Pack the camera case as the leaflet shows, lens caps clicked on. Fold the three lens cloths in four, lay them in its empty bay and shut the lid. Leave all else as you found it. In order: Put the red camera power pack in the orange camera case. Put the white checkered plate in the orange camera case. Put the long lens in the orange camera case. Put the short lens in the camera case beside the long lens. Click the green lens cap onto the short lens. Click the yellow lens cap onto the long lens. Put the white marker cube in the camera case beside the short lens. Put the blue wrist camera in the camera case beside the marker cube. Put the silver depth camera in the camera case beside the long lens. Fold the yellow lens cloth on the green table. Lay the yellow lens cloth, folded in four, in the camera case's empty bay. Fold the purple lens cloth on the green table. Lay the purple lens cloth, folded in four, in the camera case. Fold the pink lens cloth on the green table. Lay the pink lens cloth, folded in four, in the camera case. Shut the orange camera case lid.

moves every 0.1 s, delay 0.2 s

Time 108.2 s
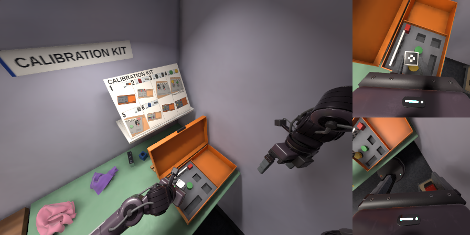C539 R591607306500600500599500514110e617516239 L505656311537579550580500440037e409623233 E491539

L528504518498511501500
L527503518499511501500
L526504519499510501500
L525512520499506501500
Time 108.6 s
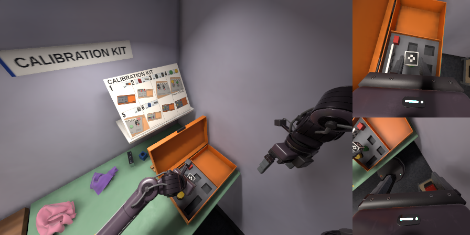C539 R591607306500600500599500514110e617516239 L518658319543581541569500428037e426628240 E491539

L521518521
L511513513
hold
hold
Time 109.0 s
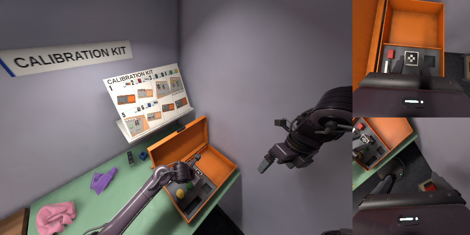C539 R590607306500600500599500514110e616516239 L528664328544582536564500423037e436626251 E491539

hold
hold
L500500500
hold
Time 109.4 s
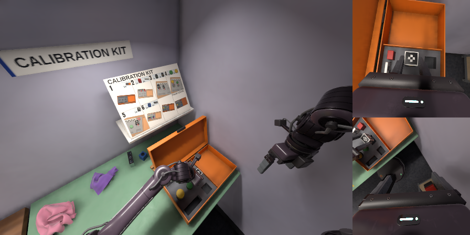C539 R591607306500600500599500514110e617516239 L528664328545581537564500423037e437626252 E491539

hold
L499503498
L499507498
L499509499
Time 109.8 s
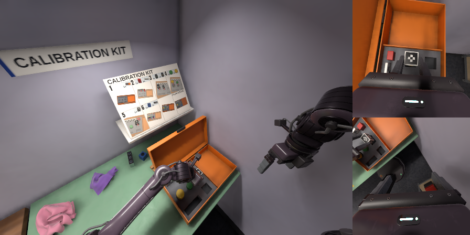C539 R591607306500600500599500514110e616516239 L528664329545581537564500423037e437626252 E491539

L499508499
L499505499500501500500
L499501499
hold
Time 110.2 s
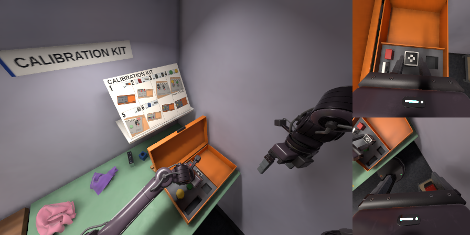C539 R591607306500600500599500514110e616516239 L528668328545582537564500423037e436626252 E491539

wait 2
L500501499501500499500
L500503499
L499504499
L499505498
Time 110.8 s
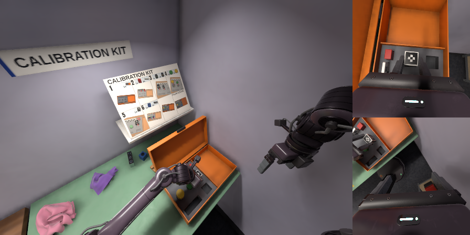C539 R591607306500600500599500514110e616516239 L528669328545581537563500422037e435626252 E491539

L498507498
L499499499
L499499499
hold
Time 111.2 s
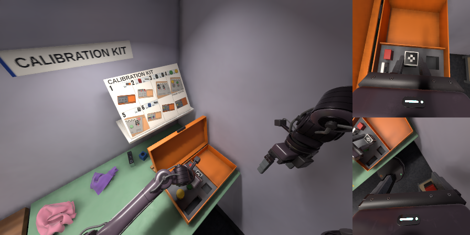C539 R591607306500600500599500514110e617516239 L529669329547580538563500422037e435626252 E491539

hold
hold
hold
L498499498
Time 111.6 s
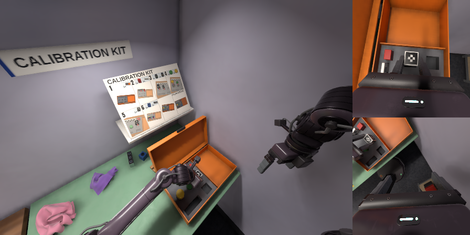C539 R590607306500600500599500515110e616516239 L529669328546581537563500422037e435626252 E491539

L497499498499499501500
L497500497
L499500498
L499502498
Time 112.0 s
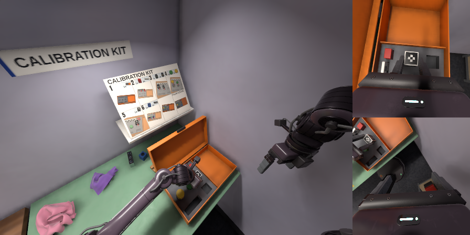C539 R591607306500600500599500514110e616516239 L528669328545582537564500423037e435626251 E491539

L499503499
L499504499
L499504499
L499505498
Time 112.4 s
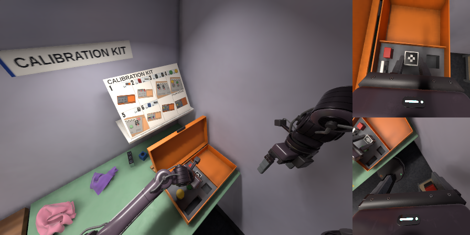C539 R591607306500600500599500514110e616516239 L528671328545582537564500423037e435626251 E491539

L498505499
L498504499
L499504499
L499504498
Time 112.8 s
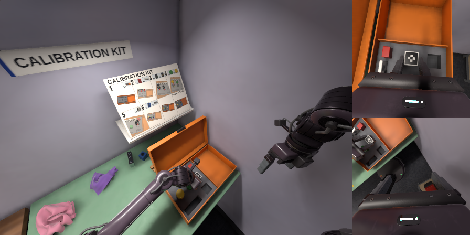C539 R590607306500600500599500514110e616516239 L528673328545581537564500423037e435626251 E491539

L499504498
L499504498
hold
L498501499
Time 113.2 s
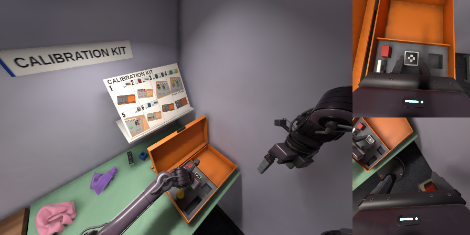C539 R590607306500600500599500514110e616516239 L528675328545581537564500423037e434626251 E491539

hold
hold
L498500499500500500511
hold
L499499499
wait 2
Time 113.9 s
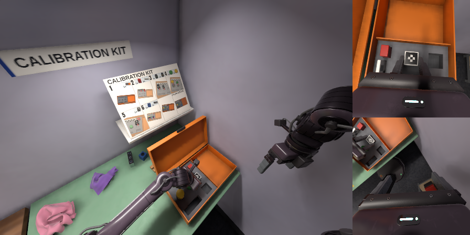C539 R590607306500600500599500514110e616516239 L528675328545581537564500423037e434626251 E491539

hold
hold
hold
L498490498500500500503
L497480497
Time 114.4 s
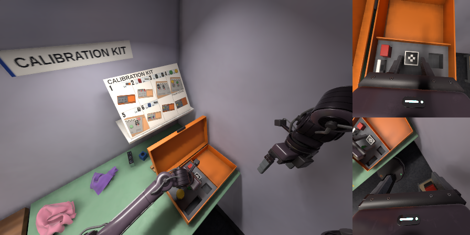C539 R591607306500600500599500515110e616516239 L528675328545581537564500423048e434626251 E491539

L497476496
L495477495500499500508
L484482487501495500500
L470487479501491499500
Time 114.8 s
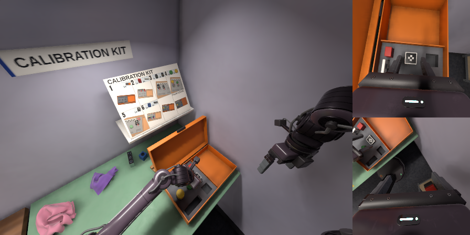C539 R591607306500600500599500514110e616516239 L527667327545581537564500423056e435626250 E491539

L463489475501490498500
L463489474501489499500
L464489475502489499500
L464490477502490499504
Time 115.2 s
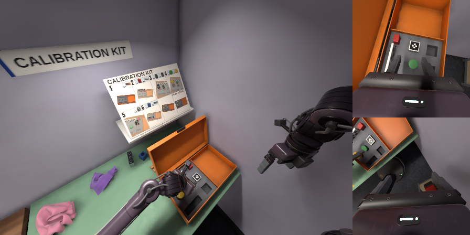C539 R590607306500600500599500515110e616516239 L514661318541580544573500432056e425627241 E491539

L462495484501491499500
L461500491500494499500e470487482
L460502495501495500500e472485483
L460502496501495500500e474484482
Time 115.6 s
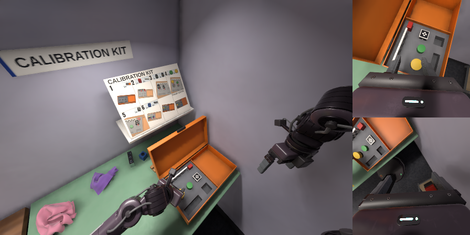C539 R591607306500600500599500515110e617516239 L498658310535579551582500443056e409623230 E491539

L460501495501495500500e475482482
L460501495501495500500e475480483
L460502495500495500500
L460502498500496499500
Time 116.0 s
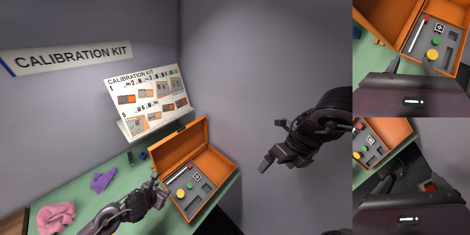C539 R591607306500600500599500515110e617516239 L481659309531578554586500450060e397616222 E491539

L464503509
L467505521501501500500
L468505528500502501500
L469505529500502500500
